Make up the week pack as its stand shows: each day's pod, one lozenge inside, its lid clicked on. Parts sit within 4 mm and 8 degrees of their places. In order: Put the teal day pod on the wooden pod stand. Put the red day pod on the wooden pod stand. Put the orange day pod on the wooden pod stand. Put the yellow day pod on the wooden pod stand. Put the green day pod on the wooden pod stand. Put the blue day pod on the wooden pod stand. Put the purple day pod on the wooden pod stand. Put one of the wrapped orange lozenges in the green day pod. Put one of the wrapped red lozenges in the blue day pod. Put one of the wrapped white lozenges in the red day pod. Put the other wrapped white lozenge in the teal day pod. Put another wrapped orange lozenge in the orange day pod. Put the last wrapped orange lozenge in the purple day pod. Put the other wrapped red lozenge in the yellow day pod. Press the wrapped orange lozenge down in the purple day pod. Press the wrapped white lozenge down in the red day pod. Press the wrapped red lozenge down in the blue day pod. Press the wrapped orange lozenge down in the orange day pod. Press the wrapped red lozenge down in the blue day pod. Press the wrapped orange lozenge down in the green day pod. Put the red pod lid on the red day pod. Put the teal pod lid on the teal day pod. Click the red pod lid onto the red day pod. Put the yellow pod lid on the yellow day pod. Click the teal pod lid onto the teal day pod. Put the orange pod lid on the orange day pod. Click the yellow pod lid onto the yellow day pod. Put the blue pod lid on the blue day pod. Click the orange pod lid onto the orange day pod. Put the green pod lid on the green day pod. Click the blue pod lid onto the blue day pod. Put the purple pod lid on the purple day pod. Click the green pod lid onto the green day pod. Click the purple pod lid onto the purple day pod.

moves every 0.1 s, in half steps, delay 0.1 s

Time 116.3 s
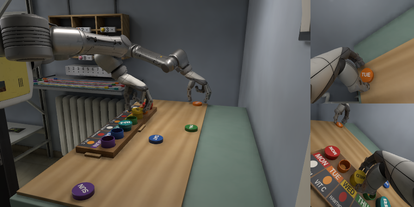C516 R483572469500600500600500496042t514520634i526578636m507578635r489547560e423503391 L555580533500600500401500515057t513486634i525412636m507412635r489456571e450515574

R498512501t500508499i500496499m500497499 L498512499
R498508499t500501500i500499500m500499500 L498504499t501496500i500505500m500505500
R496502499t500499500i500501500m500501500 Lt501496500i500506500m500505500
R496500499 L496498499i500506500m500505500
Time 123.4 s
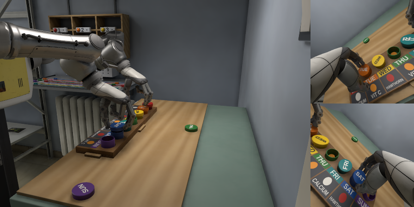C516 R470571424500600500600500496041t514520634i526578636m507576635r489546561e401501350 L484567485500600500404500530060t512487634i525411636m507410636r489456571e445507581

R498498499t501514498 L575494444500506500500m500502499e541504440
Rt501514498 L582498440499506498500
Rt501514498 L586498439499506498500
Rt501514498 L587496441499506498500
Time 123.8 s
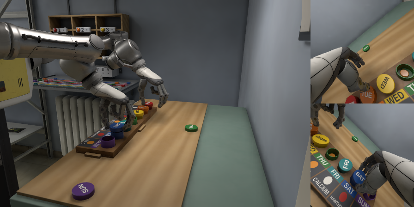C516 R470571424500600500600500496041t514520634i526578636m507576635r489547560e402501350 L502567472499600500406499534058t512487634i525412636m507412635r489456571e453508567

Rt501514498 L584496440499506496500
Rt501514498 L584498440499506496500e533512420
Rt501514498 L587502441499506498500e530512416
Rt501510498i499493499m500496499 L585508442499506496500e525516415
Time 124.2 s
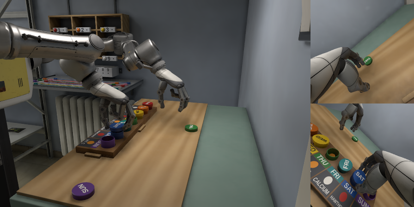C516 R470571424500600500600500496041t514520634i526578636m507576635r489547560e402501350 L521567459498600500408498539058t512487634i525412636m507412635r489456571e460510551

Rt501510498 L573526449499504496500
Rt501511498 L557542460499504496500
Rt501513498m500495499 L535542477
Rt501514498i499492499 L514532492
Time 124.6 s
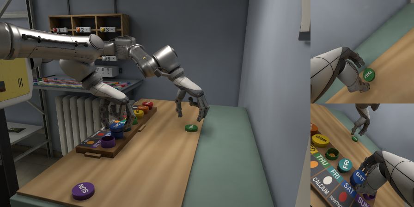C516 R470571424500600500600500496042t514520634i526578636m507576635r489547560e402501350 L534575450499600500409499542058t512487634i525412636m507412635r489456571e463516537

Rt501515498 L502516499
Rt501515498m500494498 L498504501
Rt501510499i499493499m500496499
Rt501510499
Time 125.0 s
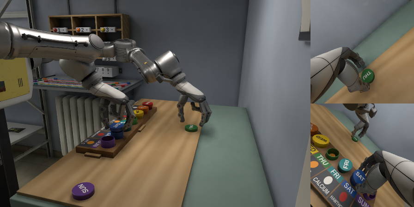C516 R469571424500600500600500496042t513520634i526578636m507576635r489547560e401501350 L535577450500600499409500541058t512487634i525412636m507412635r489456571e463518537

Rt501510499
Rt501511499
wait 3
R499500498 L497512503
R501504496 L497522503t500498500i500502500m500502500
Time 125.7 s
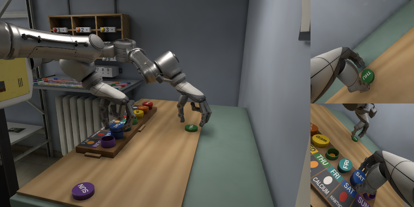C516 R470571424500600500600500496042t513520634i526578636m507576635r489547560e401501350 L535577450500600499409500541058t512487634i525412636m507412635r489456571e463519537

R501510498 L496522501t501495500i500505500m500505500
R499514498t501508499i499495499m500497499 L498516499
R496510501t500503500i500498500m500499500 L498510499t501496500i500505500m500505500
R496506501t500499500i500501500m500501500 Lt501496500i500505500m500505500
